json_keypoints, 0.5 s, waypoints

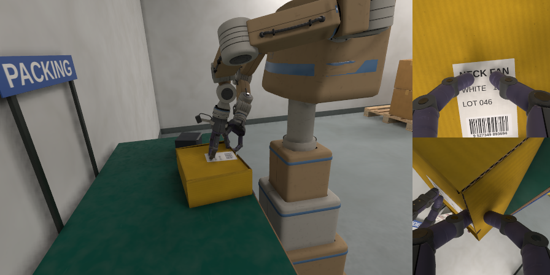R 265 -66 88, 45 74 -50, -72 -3 -69, 9, tips 0 -16 145, 0 10 145. L 361 15 111, 28 -2 -96, -6 -100 1, 17, tips 0 18 147, 0 -16 147. Base. Camera 466 801 475, -11 -93 -35, -99 14 -8
{"right": {"points": [211.2, -155.6, 147.0, 275.6, -66.0, 97.7, 254.5, -66.8, 77.3], "thumb": [0.0, -15.8, 145.4], "index": [0.0, 10.2, 144.9]}, "left": {"points": [326.4, 17.4, 225.5, 359.5, -3.6, 110.6, 361.6, 33.2, 110.4], "thumb": [0.0, 17.7, 147.0], "index": [0.0, -15.8, 146.9]}, "base": [0.0, 0.0, 0.000]}

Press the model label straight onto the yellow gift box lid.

{"right": {"points": [215.6, -155.6, 141.3, 276.2, -67.3, 86.3, 261.6, -68.0, 72.7], "thumb": [0.0, -9.9, 143.9], "index": [0.0, 7.2, 144.0]}, "left": {"points": [339.4, 5.2, 242.6, 366.6, -24.7, 128.3, 368.5, 8.9, 125.0], "thumb": [0.0, 15.2, 146.0], "index": [0.0, -15.1, 146.8]}, "base": [0.1, 0.0, 0.000]}
